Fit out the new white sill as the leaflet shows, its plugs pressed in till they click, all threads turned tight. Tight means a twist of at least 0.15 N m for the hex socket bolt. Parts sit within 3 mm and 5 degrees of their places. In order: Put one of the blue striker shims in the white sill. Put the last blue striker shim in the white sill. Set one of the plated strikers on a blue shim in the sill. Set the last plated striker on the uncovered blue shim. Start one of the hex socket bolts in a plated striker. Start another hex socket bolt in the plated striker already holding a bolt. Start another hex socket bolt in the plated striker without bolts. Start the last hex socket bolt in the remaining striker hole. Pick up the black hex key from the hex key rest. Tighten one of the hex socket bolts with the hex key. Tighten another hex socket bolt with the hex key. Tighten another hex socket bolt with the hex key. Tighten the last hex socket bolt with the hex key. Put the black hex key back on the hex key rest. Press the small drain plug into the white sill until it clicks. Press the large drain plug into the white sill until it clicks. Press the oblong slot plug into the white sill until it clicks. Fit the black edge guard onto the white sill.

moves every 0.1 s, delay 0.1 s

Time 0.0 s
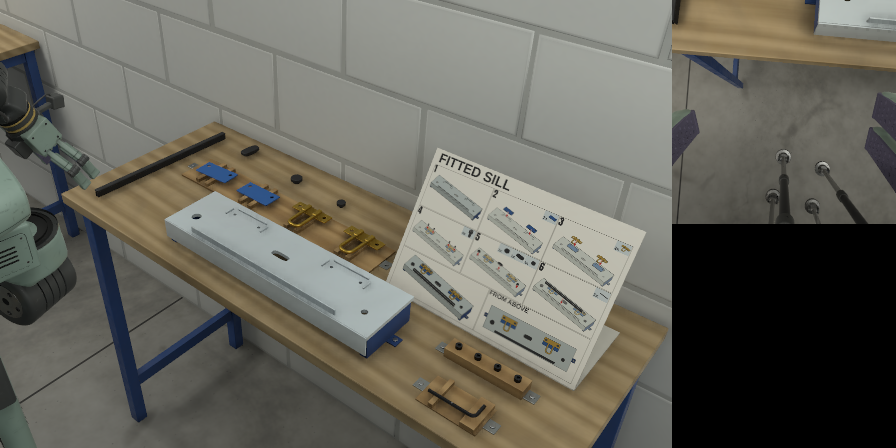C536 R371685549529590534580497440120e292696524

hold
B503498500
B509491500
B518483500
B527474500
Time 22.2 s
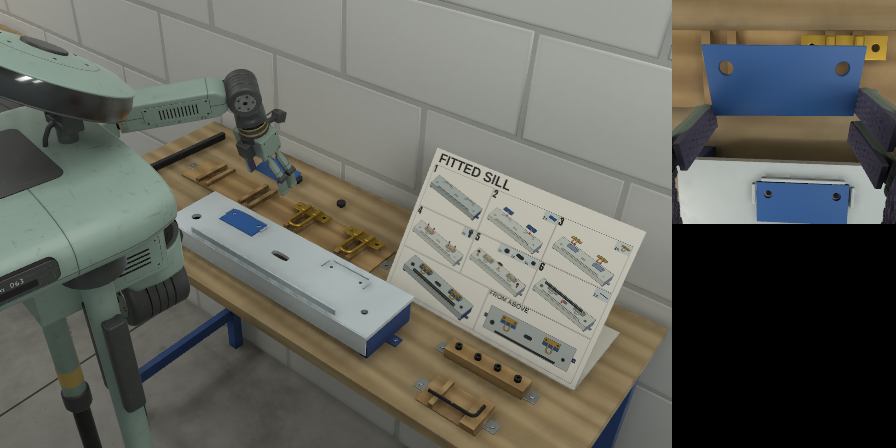C536 R465714588517594528576506436099e369667548

R538499452508500494500e515503513
R539500451503500497500e529502522
R539501450498500501500e542499527
R537502450493500504500e553498528
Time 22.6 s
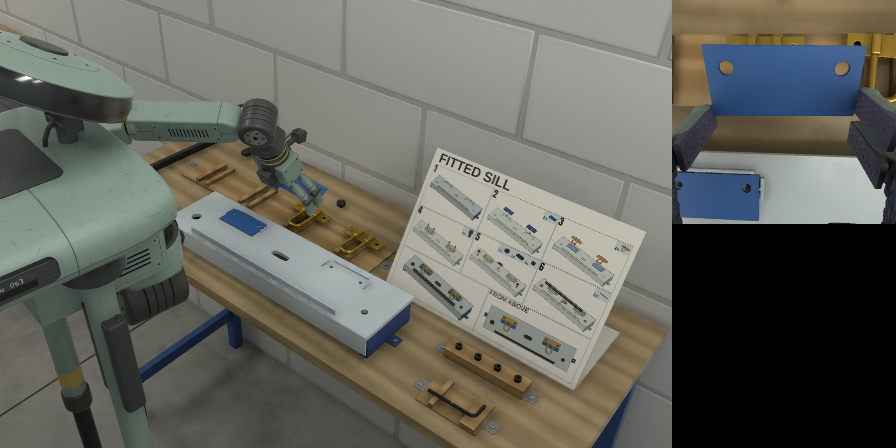C536 R480714568524590537577506436099e374667551

R535503452488500507500e559497525
R534503454484501510500
R533503454482501511500
R531503456482500510500
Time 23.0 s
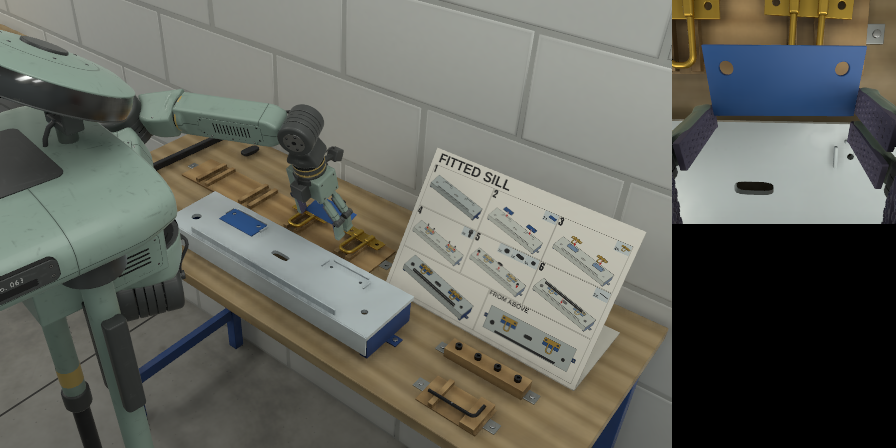C536 R495715548513597521576504435099e398664561

R530506458484500509500
R526510464488500507500
R519513473493500504500
R512513484
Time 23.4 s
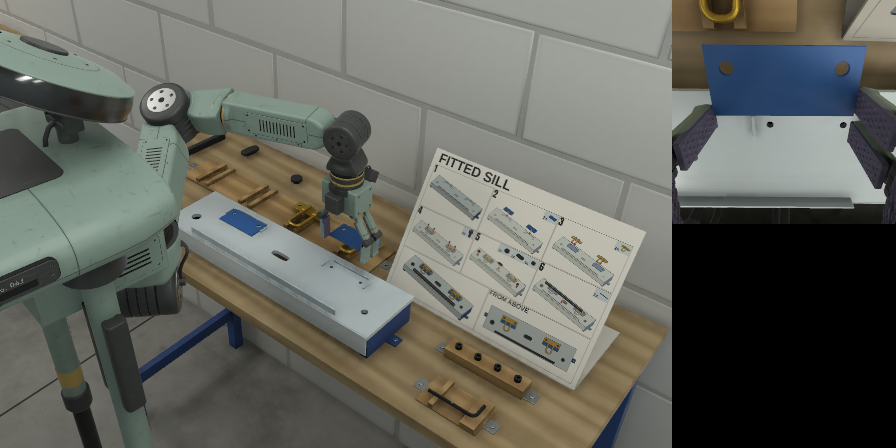C536 R506718531500600501576500435099e420663564

R505509493
hold
R500500500500500500500
hold
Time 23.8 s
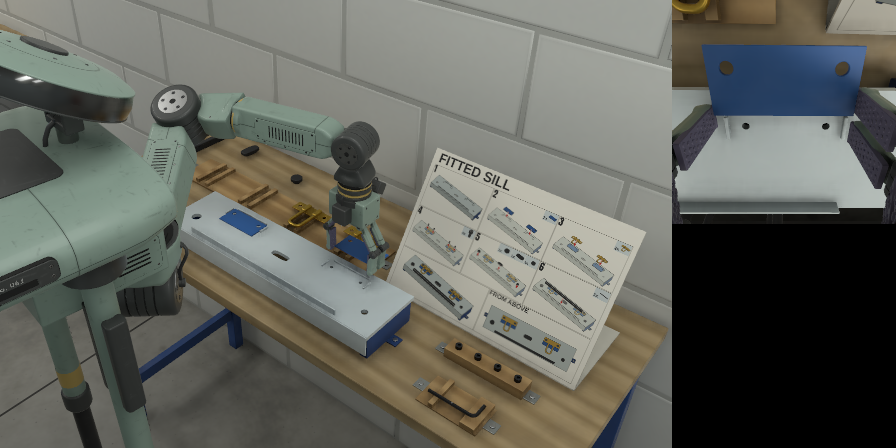C536 R508721529500600500576500435099e425664564

R499500498
R493503490e499507503
R485505481499500500500e497520508
R479508475e494518507
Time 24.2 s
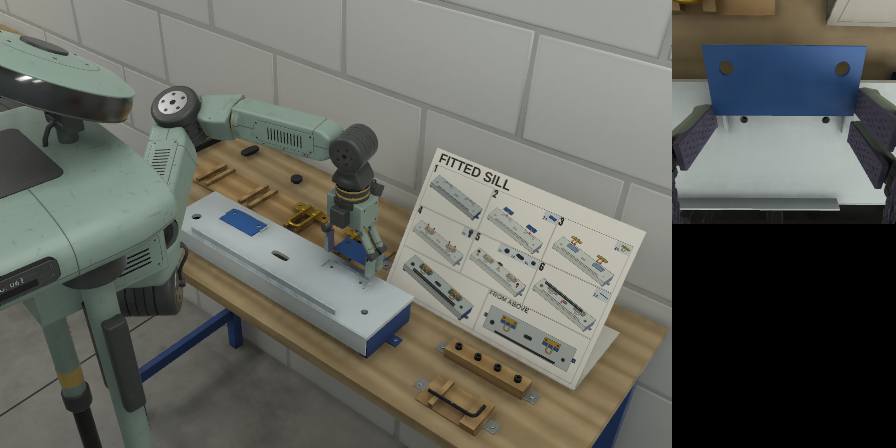C536 R506721526500600500576500435099e425665564

R478509474e493507503
R485511481
R493513491
R498510498
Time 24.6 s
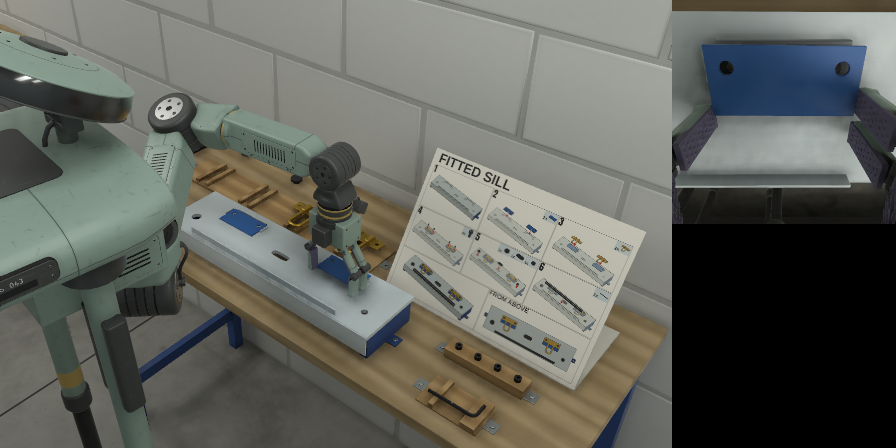C536 R499725517500600500576500435099e423669566

hold
hold
hold
R500500500499500500510
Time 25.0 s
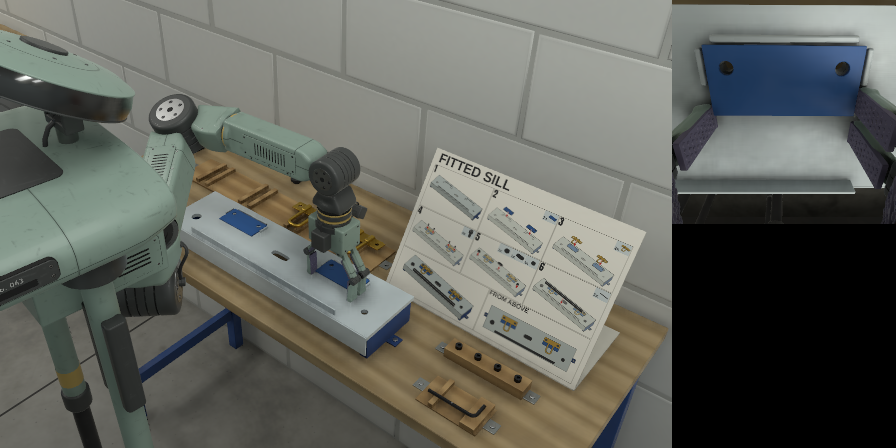C536 R499727517500600499576500435099e423670566

hold
hold
hold
hold
